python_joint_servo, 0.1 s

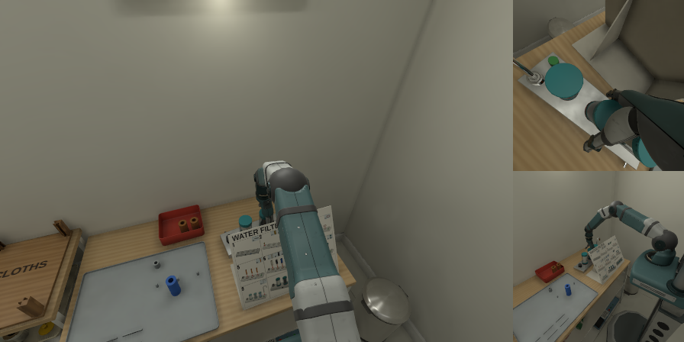R joints 9 65 67 48 167, 700 -112 126, 60 4 -80, -80 -5 -60, 96, tips 12 22 128, 26 138 103, 4 145 109. Torso joints 756. Base. Camera 22 146 940, 74 -25 -62, -32 -95 0
arm.servo_j([0.163, 1.138, 1.161, 0.841, 2.916])
arm.gripper.move(0.096)
arm.move_thumb(0.012, 0.022, 0.128)
arm.move_index(0.026, 0.138, 0.103)
arm.move_middle(0.004, 0.145, 0.109)
torso.move(0.756)
base.move(0.000, 0.000, 0.000)

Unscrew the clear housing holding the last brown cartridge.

arm.servo_j([0.162, 1.134, 1.163, 0.843, 2.916])
arm.move_index(0.027, 0.142, 0.099)
